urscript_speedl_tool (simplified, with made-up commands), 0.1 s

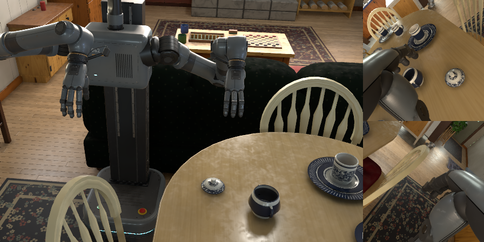R -323 601 1057, -2 100 -1, -9 -1 -100, 96, tips 17 -13 122, 29 106 123, 6 107 125, -18 107 121. L 190 656 1168, 0 100 0, 8 0 100, 96, tips 17 37 106, 32 -129 107, 6 -131 108, -20 -129 106. Camera 925, 1 53 85, 100 -2 0

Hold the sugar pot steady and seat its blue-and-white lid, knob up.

right: speedl(in_tool([0.000, 0.000, 0.000, 0.00, 0.00, 0.00]), a=5)
right: rq_move(0)
right: set_thumb([0.000, 0.000, 0.000])
right: set_index([0.000, 0.000, 0.000])
right: set_middle([0.000, -0.020, 0.000])
right: set_ring([0.000, 0.000, 0.000])
left: speedl(in_tool([0.000, 0.000, 0.000, 0.00, 0.00, 0.00]), a=5)
left: rq_move(0)
left: set_thumb([0.000, 0.000, 0.000])
left: set_index([0.000, 0.000, 0.000])
left: set_middle([0.000, 0.000, 0.000])
left: set_ring([0.000, 0.000, 0.000])
